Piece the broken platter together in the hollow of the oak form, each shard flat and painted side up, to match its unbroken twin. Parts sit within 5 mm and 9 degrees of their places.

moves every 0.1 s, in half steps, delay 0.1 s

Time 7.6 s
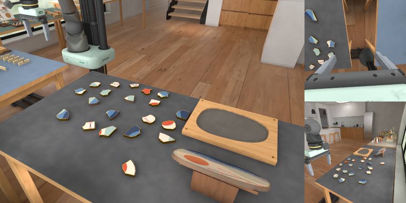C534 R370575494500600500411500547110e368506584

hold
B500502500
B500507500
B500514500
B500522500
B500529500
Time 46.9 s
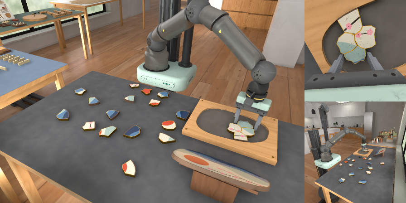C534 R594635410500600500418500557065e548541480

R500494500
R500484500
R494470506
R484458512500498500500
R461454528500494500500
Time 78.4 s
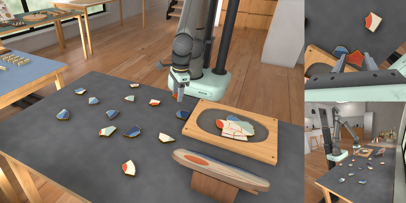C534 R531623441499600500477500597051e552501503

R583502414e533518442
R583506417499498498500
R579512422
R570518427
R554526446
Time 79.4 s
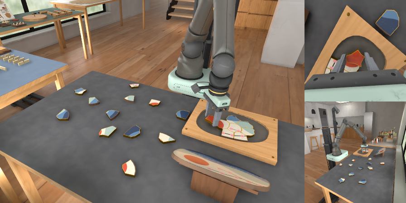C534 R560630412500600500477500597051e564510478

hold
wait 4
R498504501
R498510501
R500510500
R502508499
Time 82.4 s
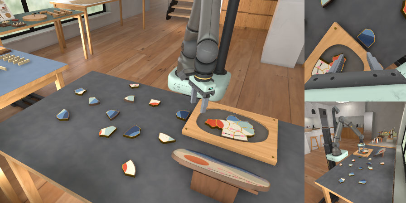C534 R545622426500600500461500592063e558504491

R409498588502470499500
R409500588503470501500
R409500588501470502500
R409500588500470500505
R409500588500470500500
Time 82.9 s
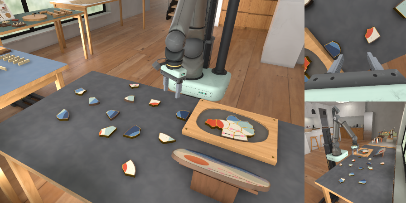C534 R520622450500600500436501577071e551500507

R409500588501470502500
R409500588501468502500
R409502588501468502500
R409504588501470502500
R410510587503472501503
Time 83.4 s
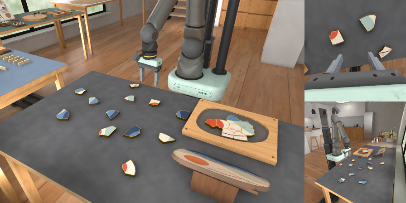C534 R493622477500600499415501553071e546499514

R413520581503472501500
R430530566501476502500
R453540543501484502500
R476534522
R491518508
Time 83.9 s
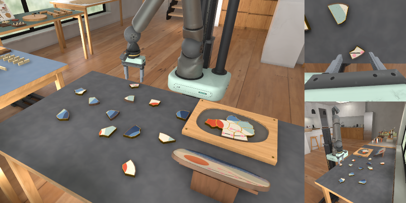C534 R478629492500600500407500538074e537502507

hold
hold
hold
R498516501500498500497
R498530501
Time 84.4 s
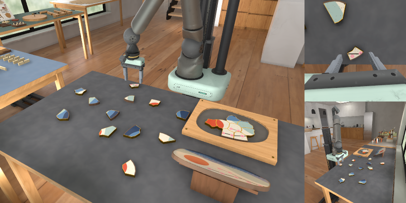C534 R477632493500600500407500537071e534503504

R500532500e479512473
R500526500
R500516500
R500504500500500500460
R500500500500500500460
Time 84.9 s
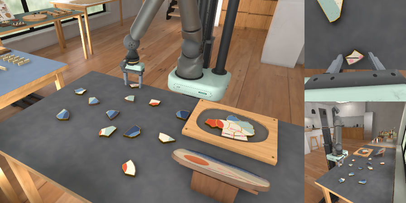C534 R477637493500600500407500537054e530505500

R500500500500500500490
R500500500500500500490
R500498500500500500490
R500490500
R502478499
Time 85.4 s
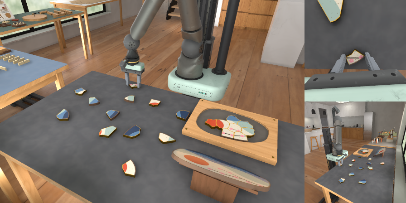C534 R477637493500600500407500537054e530505500

R507462493500494500500
R518450484500486500500
R544448461500466500500
R570454438500448500500
R587470424500436500500
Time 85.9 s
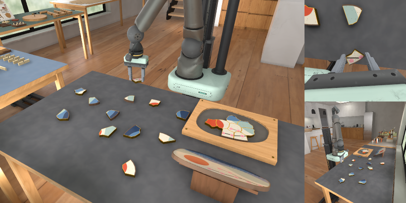C534 R484626487500600500402500519054e540501509

R592484420499432498500
R594494417499428498500
R596498416499428498500
R596500416499428498500
R594500417499428498500
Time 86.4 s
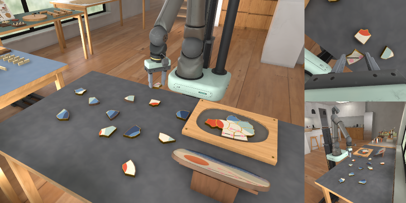C534 R510622464500600500411500454054e549499515

R596500416500428500500
R596502416500428500500
R596502416499428498500
R596500416499430498500
R596500416499430498500
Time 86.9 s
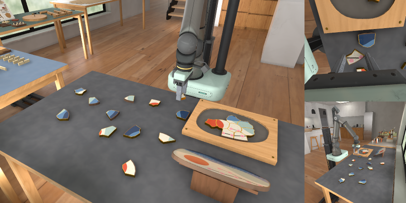C534 R539622439499600500466500406054e553501503

R594502417499428498500
R593502415499428498500
R596500416499430498500e523522437
R596500416500430500500
R594500417500428500500
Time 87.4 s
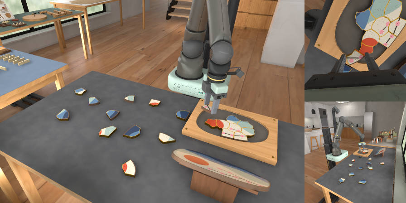C534 R562622419500600500527500404054e556505490

R593502418499428498500
R594504417499430498500
R592510420499434498500
R582516427499438498500
R561524446497454499500
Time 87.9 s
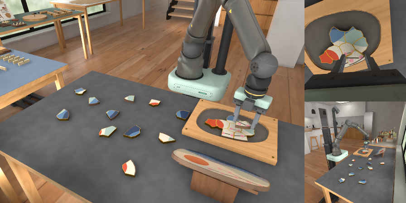C534 R588624396500600501581500441054e562515470

R539530464498470501500
R518520484500486500500
R504508495499496498500
hold
hold
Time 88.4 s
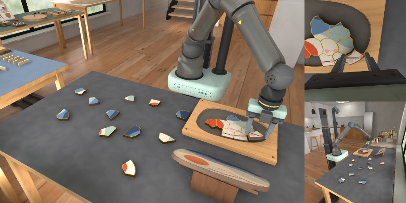C534 R595629390500600500591500458054e564523461

R500506500
R500510500
R499512498
R498510501
hold
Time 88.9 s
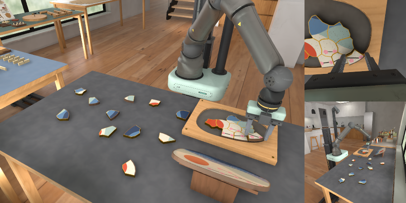C534 R595631390500600500591500458054e564524460

R498502504
R498504501
R500504500
R500504500
R500504500
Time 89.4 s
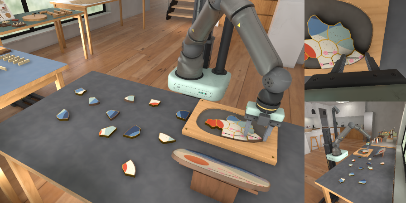C534 R595632390500600500591500458054e564524460

hold
hold
hold
R500500500500498500510
R500500500500498500507
hold
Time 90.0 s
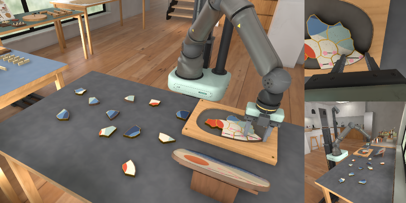C534 R595632390500600500591500459054e564524460

hold
hold
hold
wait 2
R500494500
R500482500
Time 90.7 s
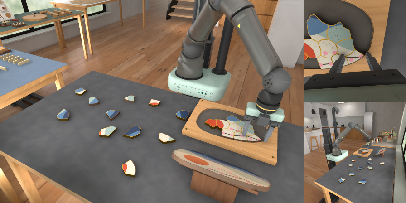C534 R595632390500600500591500459061e564524460

R493470504500508500500
R482464513500522500500
R468466524501538502500e501470537
R454474535501556502500
R442482540500570500503
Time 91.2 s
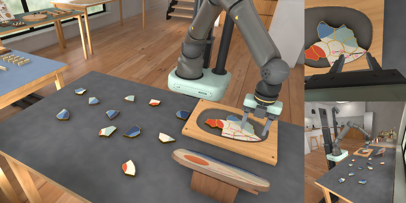C534 R591625393500600500583500445061e564519465

R435488544500576500500
R435492547500578500504
R435494547500578500500
R435498547502578499500
R435500547502578499500
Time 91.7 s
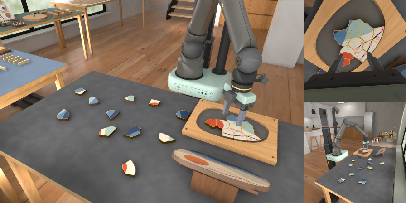C534 R574622405500600499527499404065e561510478

R434500545500578500503
R435500547501578502500
R437500546501578502500
R437500546500578500500
R435500547500578500503
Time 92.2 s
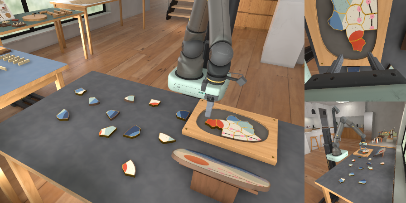C534 R556622418500600500454500411068e558505488

R434500545500578500500
R435500544502578499500
R435500547502576499500
R435500547501578502500
R435500547501578502500
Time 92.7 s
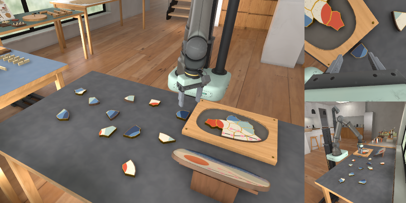C534 R536622432501600500404500473071e554502497

R435500544500578500503
R435500547500578500500
R435504547500578500500e496498509
R434508545500578500500
R438512545503574501500
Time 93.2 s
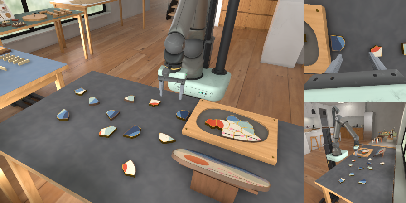C534 R518622444500600499411501546074e552501501

R440518544503572501500
R449528536500560500500
R463538525500542500500
R479532515501524502500
R491514505501510502500
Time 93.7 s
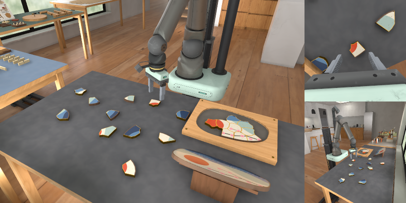C534 R505628454501600500446500584074e549503496

R498502501
hold
hold
hold
R503516501500500500497
R503532501
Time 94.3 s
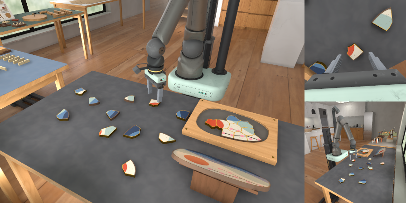C534 R504630454500600500450500587074e548503494

R500534500
R499526503
R501516502
R500506500498500501460
R500500500498500501460
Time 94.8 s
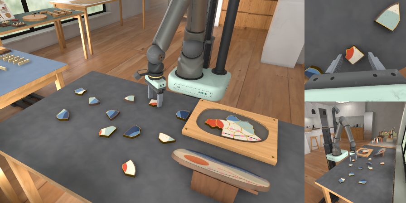C534 R505638454500600500450500587059e546506488

R500498500500500500490
R500498500500500500490
R500498500500500500490
R500490500
R501480497500498500500
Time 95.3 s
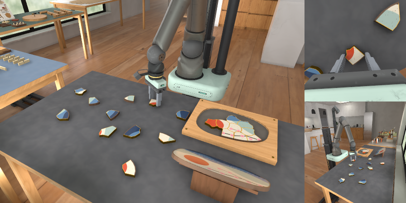C534 R505637455500600500450500587055e547505489

R508464490500486500500
R517454482500472500500
R532456469500452500500
R544464457500432500500
R551476450502422499500
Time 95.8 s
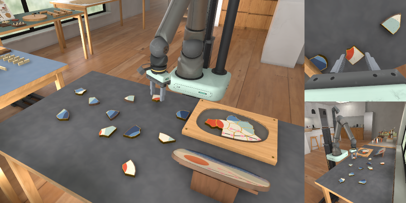C534 R510627449500600500428500569055e550502498

R552484447502420499500
R554492446500418500500
R555496448499418498500
R552498447499418498500
R552500447500418500500
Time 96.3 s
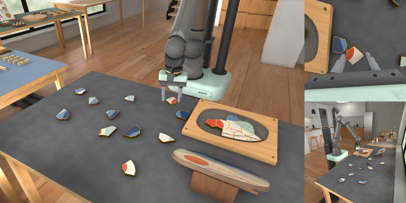C534 R523624436500600500400500506055e552503495

R553500449500418500500
R554500446500418500500
R552498447499418498500e511510472
R553500449499418498500
R553500449500418500500
